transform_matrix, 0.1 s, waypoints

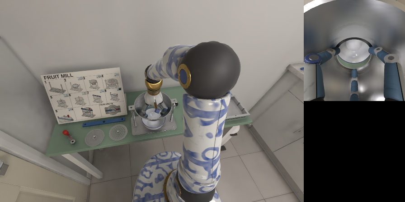R 437 47 955, 0 0 -100, 52 86 0, 79, tips 0 -48 147, 41 24 149, -41 24 148. Base. Head -11 50. Camera 16 137 1548, 63 -12 -77, -19 -98 0
matrix: -0.856 0.516 -0.001 0.437 0.516 0.856 0.001 0.047 0.001 0.000 -1.000 0.955; gripper: 0.079; thumb: 0.000 -0.048 0.147; index: 0.041 0.024 0.149; middle: -0.041 0.024 0.148
base: 0.000 0.000 0.000
head: -0.190 0.873

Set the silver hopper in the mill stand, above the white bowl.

matrix: -0.856 0.516 0.017 0.439 0.516 0.856 0.031 0.047 0.002 0.035 -0.999 0.947; gripper: 0.142; thumb: 0.000 -0.097 0.135; index: 0.095 0.056 0.127; middle: -0.093 0.060 0.125
base: 0.000 -0.001 0.000
